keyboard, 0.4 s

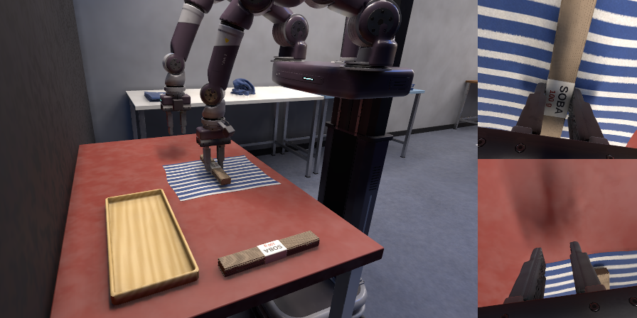R -211 275 980, 0 100 0, 92 0 40, 34. L -69 344 830, 1 100 0, -92 1 -40, 31. Base. Camera 1174, 1 36 93, 100 -3 0

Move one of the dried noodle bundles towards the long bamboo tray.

L> f11 w1 z17
